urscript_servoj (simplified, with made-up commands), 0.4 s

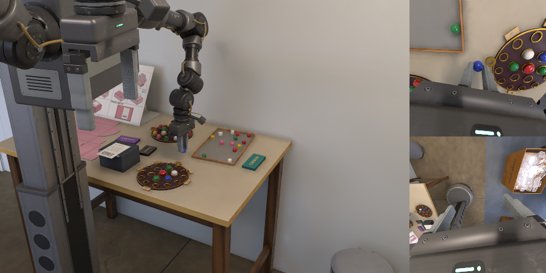R joints -13 138 16 107 -72 43 127, 414 -479 591, 0 0 -100, 0 -100 0, 110. L joints 47 72 -120 120 -23 -40 -81, 178 425 60, 0 0 -100, -28 -96 0, 21. Torso joints 912. Base. Camera 687 -928 779, -27 87 -42, 96 30 0
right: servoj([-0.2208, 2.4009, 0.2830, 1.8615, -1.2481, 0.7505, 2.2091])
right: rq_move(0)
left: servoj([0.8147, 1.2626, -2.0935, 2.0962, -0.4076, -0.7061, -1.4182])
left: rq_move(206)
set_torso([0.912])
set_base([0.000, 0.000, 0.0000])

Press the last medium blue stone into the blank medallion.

left: servoj([0.6906, 1.0744, -2.0958, 2.2185, -0.3963, -0.9962, -1.2649])
left: rq_move(255)
set_base([0.000, 0.000, -0.0002])
